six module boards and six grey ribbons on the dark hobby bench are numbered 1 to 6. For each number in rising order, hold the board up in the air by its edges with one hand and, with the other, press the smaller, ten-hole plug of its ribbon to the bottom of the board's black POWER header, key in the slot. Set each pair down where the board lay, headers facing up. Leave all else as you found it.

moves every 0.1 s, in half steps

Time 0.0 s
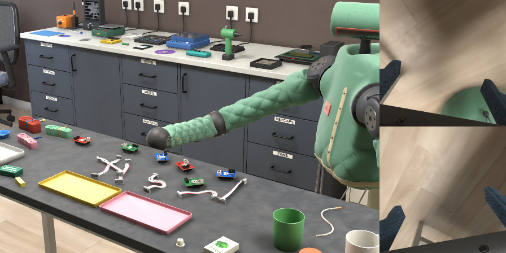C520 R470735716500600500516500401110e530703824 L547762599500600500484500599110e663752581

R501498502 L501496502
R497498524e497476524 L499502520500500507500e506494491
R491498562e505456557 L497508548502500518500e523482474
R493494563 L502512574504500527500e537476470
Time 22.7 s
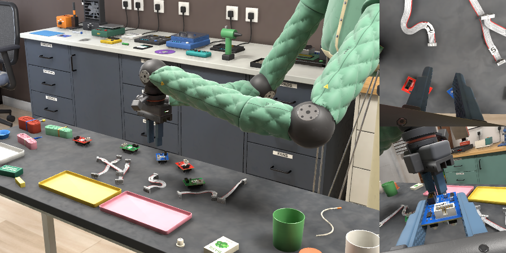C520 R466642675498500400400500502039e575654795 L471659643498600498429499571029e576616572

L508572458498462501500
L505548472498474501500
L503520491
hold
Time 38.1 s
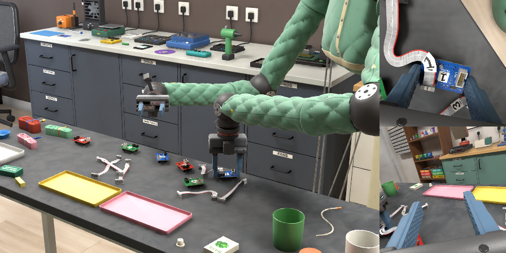C520 R466642675498500400400500502056e575654796 L526679633499600498600501503059e602594538

hold
hold
L501498502
hold
hold
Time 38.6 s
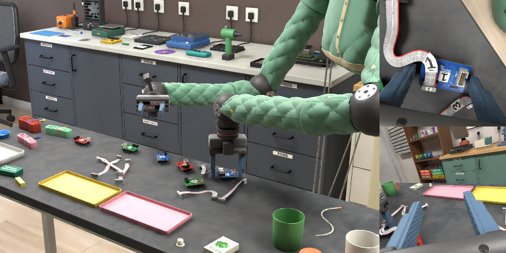C520 R466642675498500400400500502056e575654796 L526679633499600498600501503072e602594538

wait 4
L501498504
hold
hold
R482508510516502513496 L501472502
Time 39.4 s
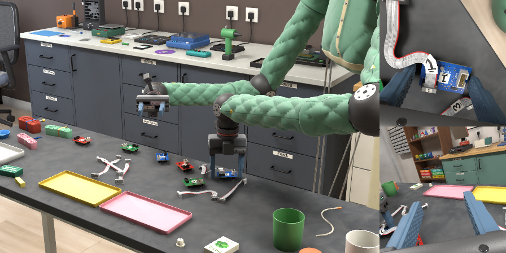C520 R466642675498500400400500502056e575654796 L526679633499600498600501503072e602594539

R464520518535504527500 L498446504501498502500
R448526526549504536500 L469442512502482506500
R440532529557504541500 L440450519501466512460
R435532533560504541500e423438533 L416458526500454514460e451512531
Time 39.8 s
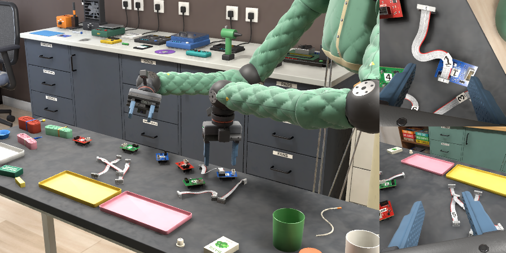C520 R457647679492528404403478502052e562644806 L521670635496600498599504512072e599592539

R433530534560506541500e430442522 L401464529502444518460e443518541
R435528533560506541500e436446513 L396466528504442519477
R436526534560504541500e438448501 L397466527505442521500
R436526537564500536500e436446488 L397464530508442522500
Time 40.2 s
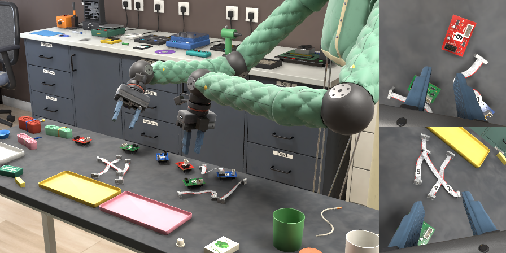C520 R440655686472565429416448486052e549632810 L496662641483598496581517556032e587597548

R435526540566494530500e429442474 L395464531510442522500
R440524539568488518500 L394466529511442524500
R440524539571484512500 L392466530513442523500
R438522540573482508500 L394464529516444523500
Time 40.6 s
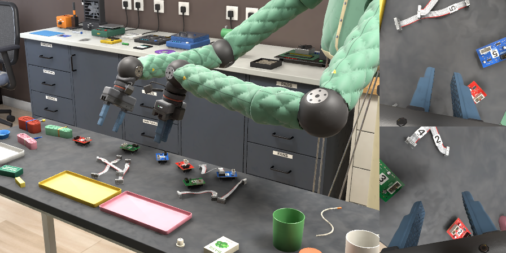C520 R425662694464587466428451451052e533618805 L472654647470595494546520587024e577603560

R441522541572482506500 L398466529517446525500
R442516540572482506500 L397464530520444525500
R442516540571482507500e446446404 L397464530521446524500e448522577
R449512532563484507500e453450404 L409468526519454521500e452514572
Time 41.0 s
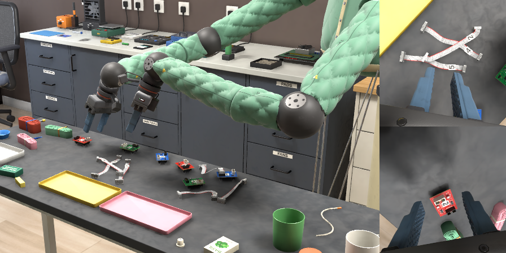C520 R411667703460591510439482423052e519604791 L448647654457590492504510599024e567608574

R461508524551488504500e458444417 L429474520514462517500e461512563
R479500515528492502500e470460443 L462484512508478512500
R495496506 L489490505
hold
